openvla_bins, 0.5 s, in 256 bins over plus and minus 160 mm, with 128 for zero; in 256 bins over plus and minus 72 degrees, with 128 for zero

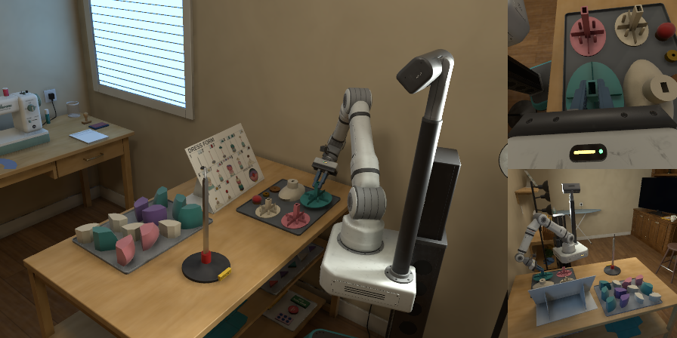R 281 73 1973, -43 87 -23, -82 -27 51, 16. Base. Camera 977, 4 -91 -42

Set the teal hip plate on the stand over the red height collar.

71 71 65 133 133 123 24 128 128 128
